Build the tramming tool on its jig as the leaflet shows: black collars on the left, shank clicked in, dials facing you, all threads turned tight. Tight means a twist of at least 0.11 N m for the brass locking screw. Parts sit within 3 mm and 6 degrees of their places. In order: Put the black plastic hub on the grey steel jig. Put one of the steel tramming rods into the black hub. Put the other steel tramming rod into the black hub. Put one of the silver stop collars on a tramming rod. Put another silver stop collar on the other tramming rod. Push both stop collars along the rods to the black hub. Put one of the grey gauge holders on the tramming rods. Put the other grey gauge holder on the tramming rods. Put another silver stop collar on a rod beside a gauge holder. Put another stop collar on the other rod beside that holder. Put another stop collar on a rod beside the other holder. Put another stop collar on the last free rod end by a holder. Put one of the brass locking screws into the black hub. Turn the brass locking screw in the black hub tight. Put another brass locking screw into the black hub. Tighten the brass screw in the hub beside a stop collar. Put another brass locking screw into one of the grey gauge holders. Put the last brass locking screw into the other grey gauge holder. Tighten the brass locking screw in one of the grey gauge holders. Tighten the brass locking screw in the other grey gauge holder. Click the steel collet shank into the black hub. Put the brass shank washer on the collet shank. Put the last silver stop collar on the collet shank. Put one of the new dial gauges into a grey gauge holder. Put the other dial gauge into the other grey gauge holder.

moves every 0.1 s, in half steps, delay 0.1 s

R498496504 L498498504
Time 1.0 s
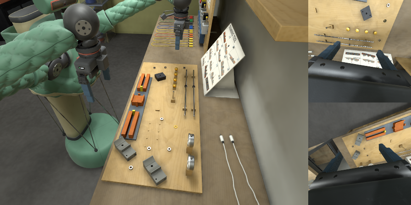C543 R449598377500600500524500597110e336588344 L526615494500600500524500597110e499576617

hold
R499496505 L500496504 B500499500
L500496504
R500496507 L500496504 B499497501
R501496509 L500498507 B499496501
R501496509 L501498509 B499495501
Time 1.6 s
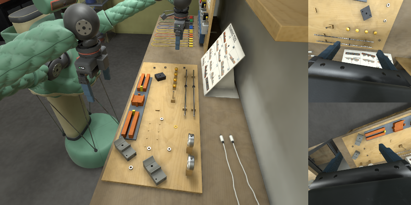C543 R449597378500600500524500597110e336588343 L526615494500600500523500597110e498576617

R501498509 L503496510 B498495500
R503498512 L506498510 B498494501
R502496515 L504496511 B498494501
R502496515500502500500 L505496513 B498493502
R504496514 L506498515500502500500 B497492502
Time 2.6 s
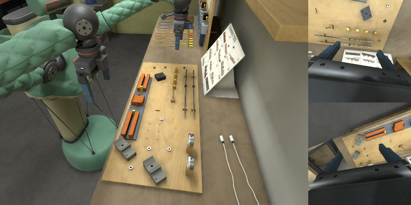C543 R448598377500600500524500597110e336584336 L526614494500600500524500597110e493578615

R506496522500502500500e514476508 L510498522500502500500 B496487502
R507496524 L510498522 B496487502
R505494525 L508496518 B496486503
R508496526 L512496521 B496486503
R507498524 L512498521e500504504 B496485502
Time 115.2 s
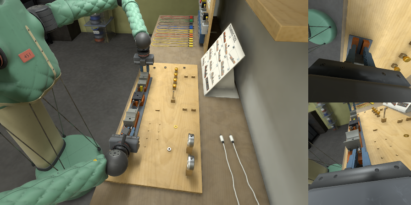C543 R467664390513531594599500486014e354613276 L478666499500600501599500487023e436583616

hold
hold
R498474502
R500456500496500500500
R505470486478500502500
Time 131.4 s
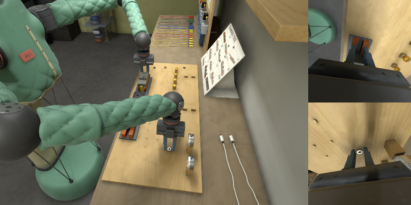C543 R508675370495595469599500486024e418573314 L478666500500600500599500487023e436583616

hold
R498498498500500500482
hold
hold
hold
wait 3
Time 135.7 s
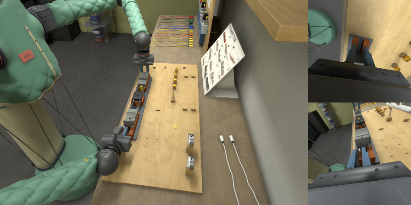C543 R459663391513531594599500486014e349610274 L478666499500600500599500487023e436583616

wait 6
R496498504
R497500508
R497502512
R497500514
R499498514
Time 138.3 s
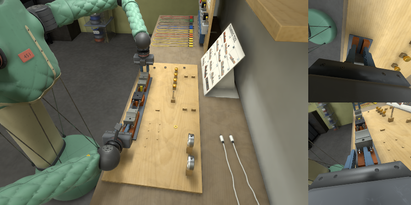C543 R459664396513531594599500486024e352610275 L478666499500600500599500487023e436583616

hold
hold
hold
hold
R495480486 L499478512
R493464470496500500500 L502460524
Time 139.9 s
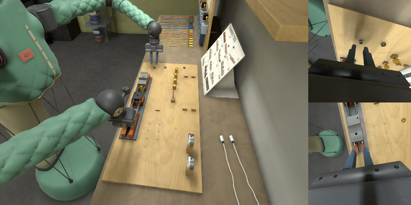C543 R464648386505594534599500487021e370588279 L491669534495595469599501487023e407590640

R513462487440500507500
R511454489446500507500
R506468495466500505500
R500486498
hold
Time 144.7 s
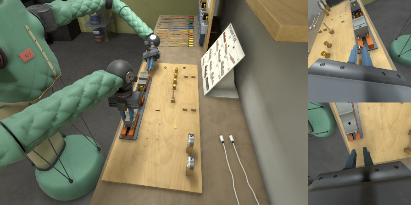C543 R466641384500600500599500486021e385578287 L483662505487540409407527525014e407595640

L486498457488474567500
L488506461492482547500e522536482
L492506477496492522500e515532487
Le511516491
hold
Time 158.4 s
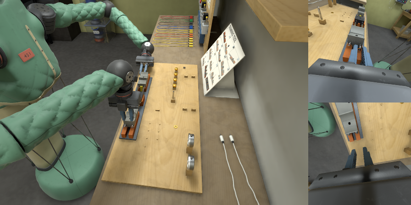C543 R466641384500600500599500486021e385577287 L473664497487531406401500514014e402610641

L497496488
L497496490
hold
hold
hold
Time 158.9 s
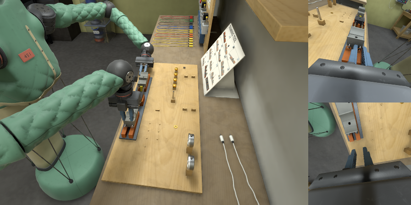C543 R466641384500600500599500486021e385577287 L473664495487531406401500514014e403610640

hold
L498496498500500500510
L498496498500500500507
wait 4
L499480514
L507466528502502498500
L532466521511504491503
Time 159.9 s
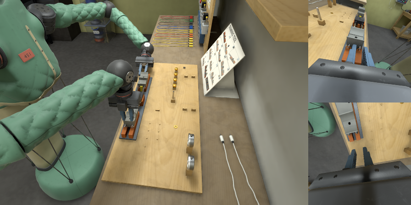C543 R466641384500600500599500486021e385577287 L473662497487531406401500514021e401608641

L558478501524506480505
L575492483539512470500
L576502479549518463504e591462445
L571504482555522461500e595452439
L561502486557524461503
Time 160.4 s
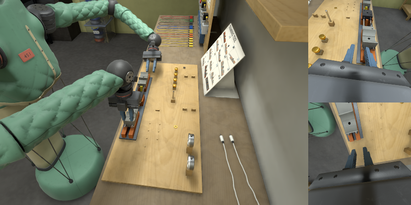C543 R467641384500600500599500486021e385577287 L490660496488560421405516527030e417600632

L553502491557526465500
L554500493557530469500
L556502493558532473500
L559500491558536475500e595450401
L571498488558536479500e598448385
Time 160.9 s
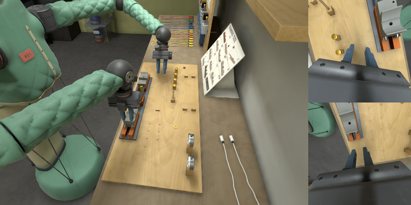C543 R466641384500600500599500486021e385577287 L507661494495594466425518563033e437588615

L581496483557536483500e597450373
L571508482543528490500
L553514485530518495500
L526514496514508497500
L508504499506504497500
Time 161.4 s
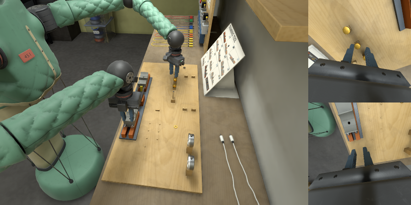C543 R467642383500600500599500487021e385577287 L523663490499600499441500580033e453580593

hold
hold
hold
hold
hold
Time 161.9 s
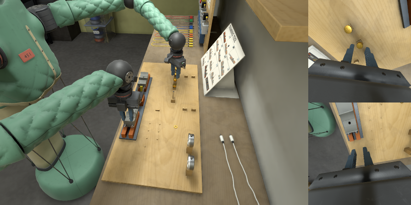C543 R466641383500600500599499486021e385577287 L523663490500600500441500581033e453580593

L496498502
L497498506
hold
hold
hold
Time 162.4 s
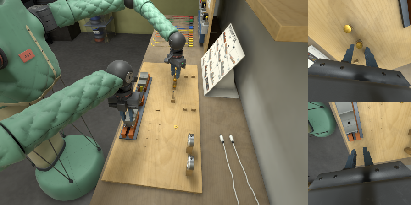C543 R466641384501600500599499486021e385577287 L523664491500600500441500581033e453580593

L500508500
L498520502
L498526504
L498524504
L498516502
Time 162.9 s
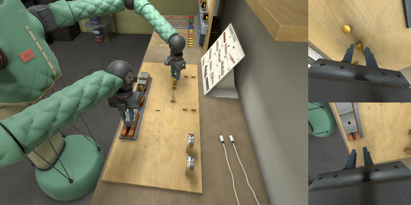C543 R466641384500600500599500486021e385577287 L523669491500600500441500581033e453583593

hold
hold
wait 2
L498496502500500500476
hold
hold
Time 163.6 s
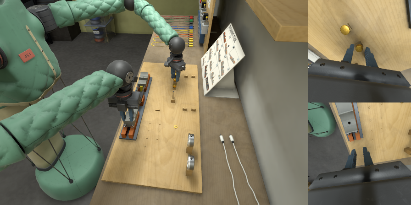C543 R466641384500600500599499486021e385577287 L523669491500600500441500581030e453583593

hold
hold
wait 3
L498472500
L494448497e505478490
L468444479
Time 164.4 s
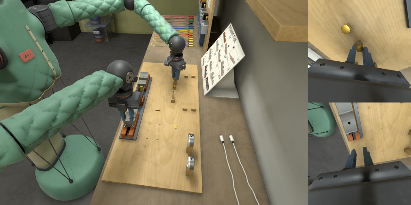C543 R466641384500600500599500486021e385577287 L523665491500600500441500581021e453581593

L436456456
L406468432
L388474420e517490468
L382478414e521488462
L380478413e524494456
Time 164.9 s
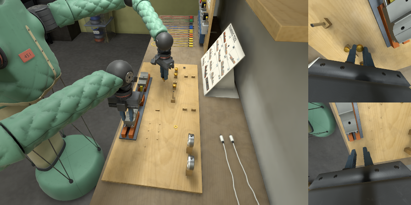C543 R466641383500600500599500486021e385577287 L497656471501600500441500581021e455576590

L378478413e527496447
L382478416e529494441
L393480423e528492437
L408484434e525494444
L434498454e520504454
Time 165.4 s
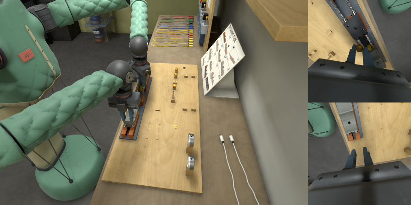C543 R466641383500600500599500486021e385577287 L472652453500600500441500581021e461572576

L457510472
L481510490
L492504499
hold
hold
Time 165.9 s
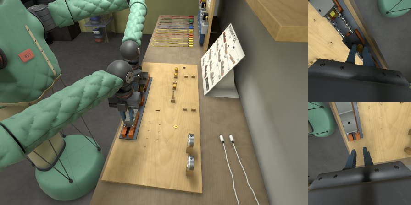C543 R466641384500600500599500486021e385577287 L467654449500600500441500581021e462573573

hold
hold
hold
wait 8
L498498504
L501502508
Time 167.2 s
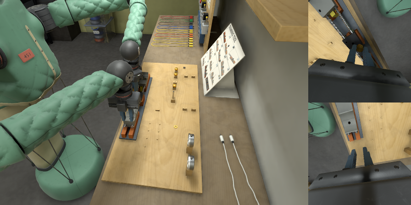C543 R466641383500600500599499486021e385577287 L467654449500600500441500581021e462573573

L501506508
L499508506
L498508502
L498508498
L498506498
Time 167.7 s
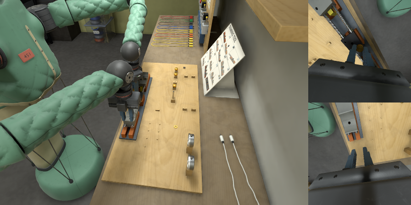C543 R466641383500600500599499486021e385577287 L467656450500600500441500581021e462575573

L498498502
hold
hold
hold
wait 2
L498498502500508500500
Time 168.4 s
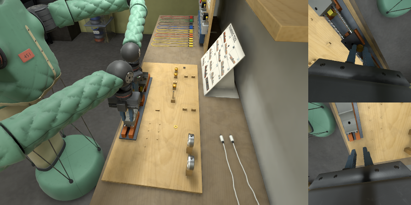C543 R466641383500600500599499486021e385577287 L467657450500600500441500581020e462575573

L498498502498544500500
L496498500498586500500e502506498
L496498500500608500500
L496498500500614500500
L496498500500616500500e504508496
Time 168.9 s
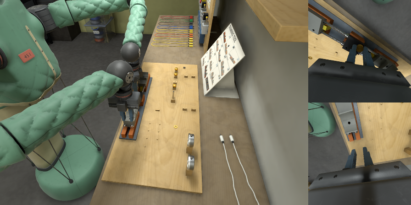C543 R466641383500600500599500486021e385577287 L467657449500600500497500600020e462575573

L496498502498616500500
L496498502500614500500e503504492
L496498502500614500500
L496498502500614500500e503506492
L496498502500612500500
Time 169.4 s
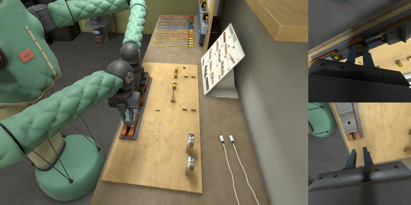C543 R466641383500600500599499486021e385577287 L467657449500600500584500554020e462575573

L498498504500616500500e502502498
L498498504500616500500
L498498504500616500500
L498498504500614500500e503508492
L500498504500616500500
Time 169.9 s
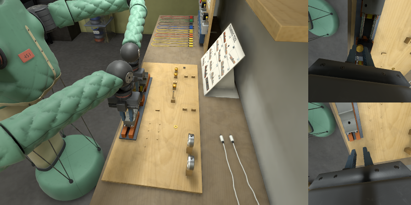C543 R466641383501600500599499486021e385577287 L466657449500600500590500456020e462575573

L500498502500614500500e503502492
L500498502500614500500
L500498502500614498500e503504492
L500498502500606498500
L500498502500580500500
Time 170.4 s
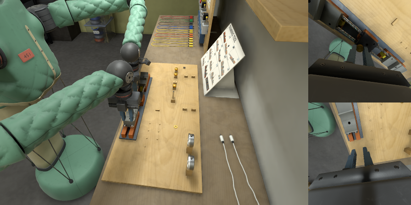C543 R466641383500600500599499486021e385576287 L466657449500600500510500401020e462575573

L500498502500554500500
L500498502498540500500e501506494
L500498500498538498500
L500498500500538498500
L500498500500540498500
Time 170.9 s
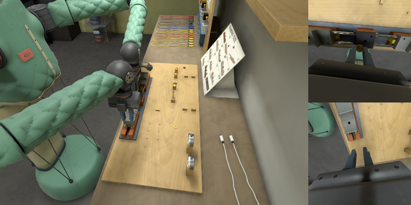C543 R466641383500600500599499486021e385577287 L466657449500600500464500407020e462575573

L500498500498562500500e502504496
L500498502498590500500
L500498500500608498500
L500498500500614498500e503504492
L500498500498586500500
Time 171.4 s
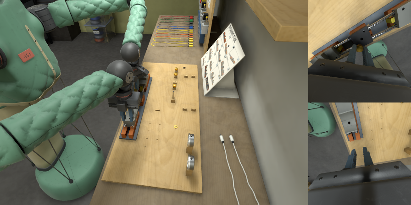C543 R466641383500600500599499486021e385577287 L466657450500600501412500453020e462575573

L498498500498544500500
L498498500
hold
L498498502500500500500
hold
hold
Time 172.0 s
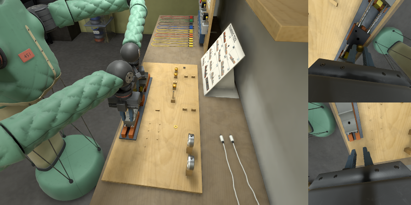C543 R466641383500600500599499486021e385577287 L467657450500600500402500481020e462575573

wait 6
L498498502500500500510
L498498502500500500508
hold
hold
L498496502498488500500
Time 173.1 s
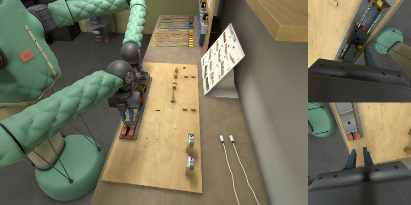C543 R466641383500600500599500486021e385577287 L467657450500600501402500481028e462575573

L498498500498450500500
L498498498500414500500e503506494
L498498498500394500500
L500496498500390500500
L498498502500388500500e503504492
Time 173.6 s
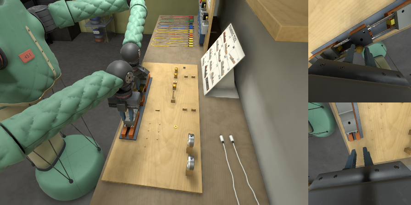C543 R466641383500600500599500486021e385577287 L467657449500600500438500422028e462576573

L498498502500386500500
L498496502500386500500
L498498502500386500500e503510492
L498498502500384500500
L498498502500386500500e503506492
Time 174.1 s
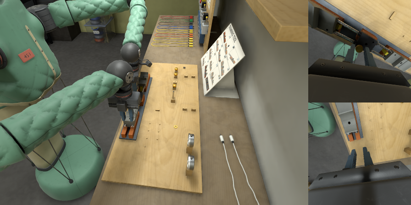C543 R466641383501600500599499486021e385577287 L467657449500600500534500406028e462576573

L498498502500388500500
L498496502500386500500e502502496
L496498502500386500500
L498498502500388500500e503506492
L498496502500388500500
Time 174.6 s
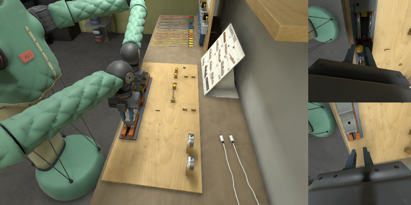C543 R466641383500600500599500486021e385577287 L467657449500600500598500479028e462576573

L498498502500388500500e503506494
L498500502500386500500
L498496502500386500500e503504492
L498496502500386500500
L498496502498388500500e501504494
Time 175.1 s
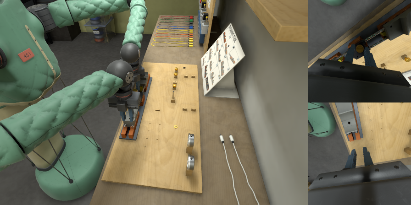C543 R466641383501600500599499486021e385576287 L467657449500600500570500572028e463575572

L498500502498388500500
L498498502500388500500e502504498
L498496502500388500500
L498496502500384500500
L498496502500388500500e503508494
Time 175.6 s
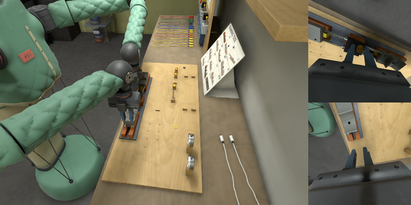C543 R466641383500600500599499486021e385577287 L467657449500600500477500597028e462576573

L498498502500386500500
L498498502498386500500e502504496
L496500502498386500500
L498496502500406500483
L498496502500450500500
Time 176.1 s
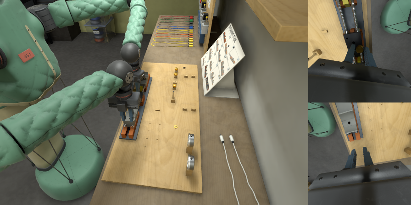C543 R466641383500600500599499486021e385577287 L467657449500600500407500537028e462576573

hold
hold
L498498502500500500500
hold
L498498502500520500500e503502492
L498498502500562500500
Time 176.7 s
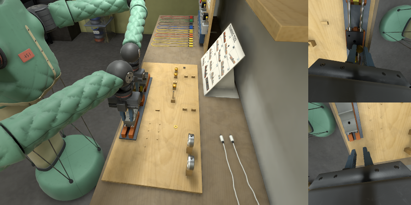C543 R466641383500600500599500486021e385577287 L467657449500600500406500534021e462576573

L498500502500598500500e503504492
L498500502500612500500
L500500502500612500500e503504492
L500500502500612500500
L500500500498614500500e502502496
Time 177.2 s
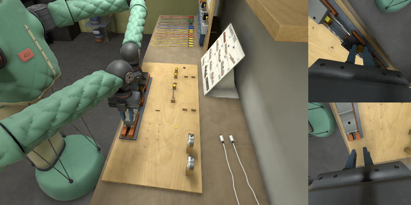C543 R466641383501600500599499486021e385576287 L466657449500600500472500596021e463576572

L500500500498616500500
L500500500500612498500
L500500500500614498500e503508494
L500500500498614498500
L500500500498614500500e502504496
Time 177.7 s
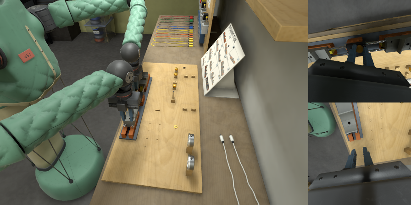C543 R466641383501600500599499486021e385577287 L466657449500600500567500574021e462576573

L500500498498612500500
L500500498500614500500e504504496
L500500498498612498500
L498500498498614498500e502506498
L498500498498616500500
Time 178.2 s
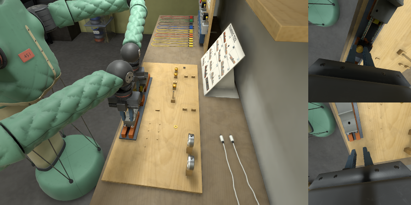C543 R466641383500600500599500486021e385577287 L467657449500600500599500483021e462575573

L498500498498614500500e503508492
L498500498498614500500
L498500498498612500500e503508492
L496500498498614500500
L496500498498614500500e502504498
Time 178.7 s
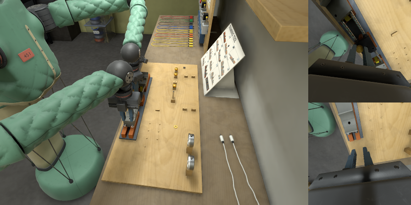C543 R466641383500600500599500486021e385577287 L467657449500600501538501408021e463576572

L496500498498614500500
L496500500498612500500
L496500500498612500500e502506498
L496500500498612500500
L496500500498616500500
